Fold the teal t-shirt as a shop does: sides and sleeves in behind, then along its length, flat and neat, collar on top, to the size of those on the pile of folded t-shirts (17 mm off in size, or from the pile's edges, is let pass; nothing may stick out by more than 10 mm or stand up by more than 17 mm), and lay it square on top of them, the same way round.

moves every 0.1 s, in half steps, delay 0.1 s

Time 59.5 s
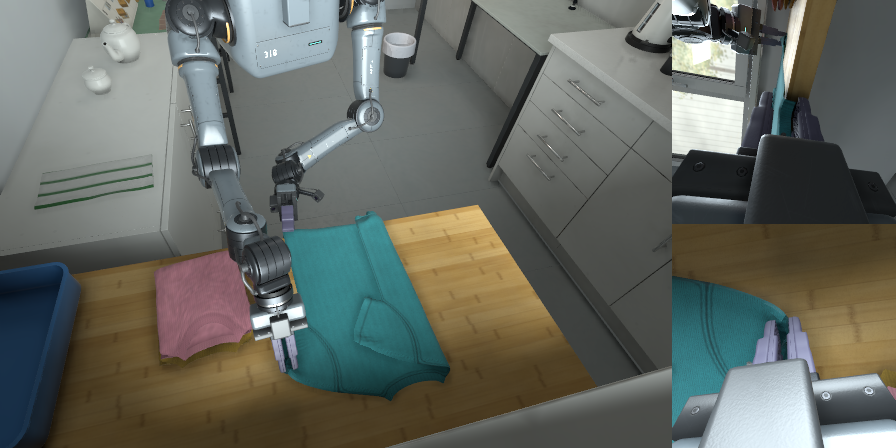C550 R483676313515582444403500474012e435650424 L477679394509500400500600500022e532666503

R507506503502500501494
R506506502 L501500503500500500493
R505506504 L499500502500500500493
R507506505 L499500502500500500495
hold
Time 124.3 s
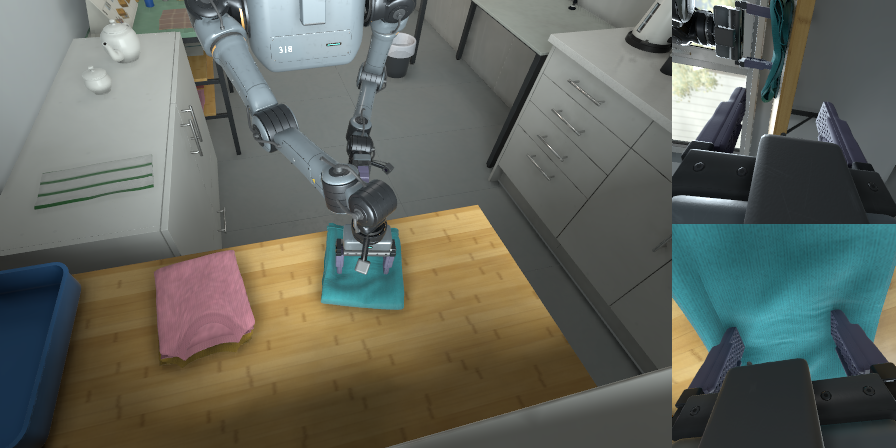C550 R521676367500600500600500501094e470634441 L525679425498500400500600500076e542670569

R497502508500478500500
R497502508500478500500
R499502510500478500500
R498502512502486500500
R498502512
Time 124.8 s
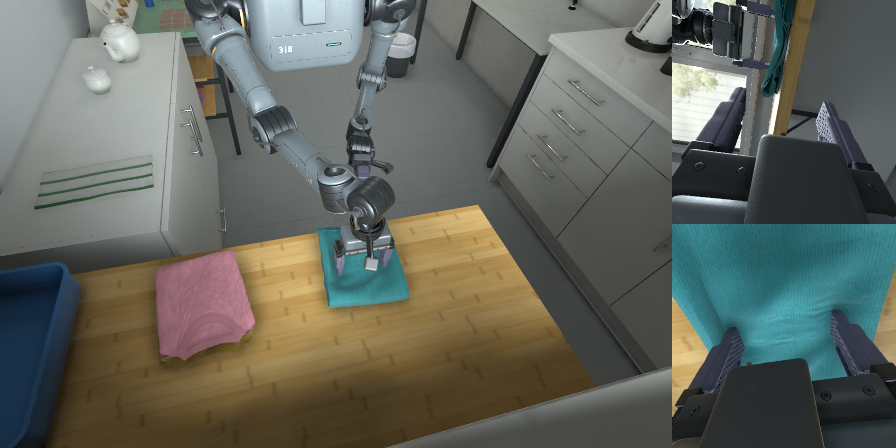C550 R520676369500600499598500521094e469636442 L525679425498500400500600500076e542670569

R496502514
R496504516500500500500
R498504516
R497502518
R497502520
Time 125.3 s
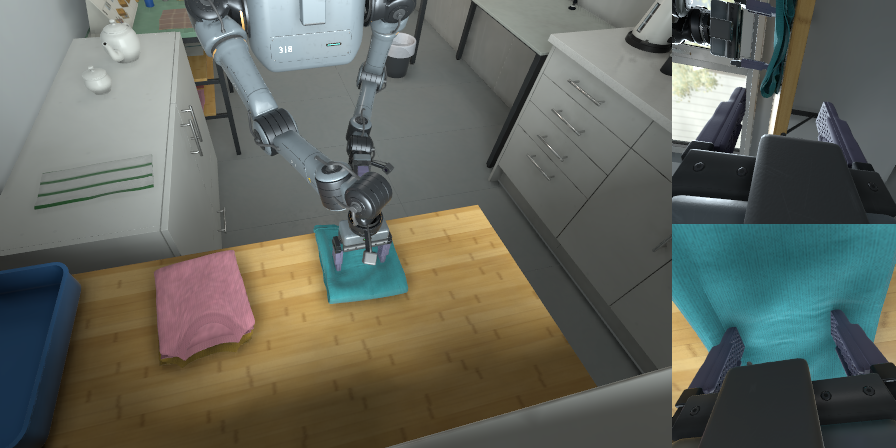C550 R519676372500600499598500522094e469640444 L525679425498500400500600500076e542670569

R497504522
R495502520e494522515
R495502520
R495502520
R497504520
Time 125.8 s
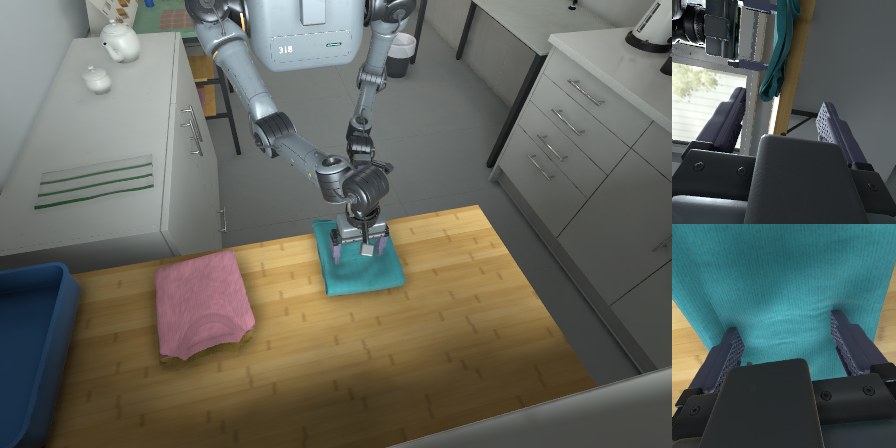C550 R518676377500600500598500522094e468645448 L525679425498500400500600500076e542670569

R497502518
R498502516
R498502514
R498502512
R499504508
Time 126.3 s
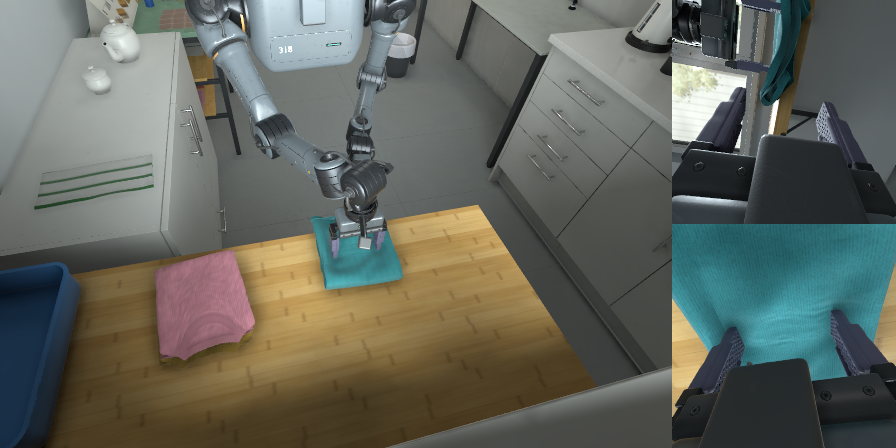C550 R518676381500600499598500522094e468648451 L525679425498500400500600500076e542670569

hold
R499502504
hold
hold
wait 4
R500494500498500500500
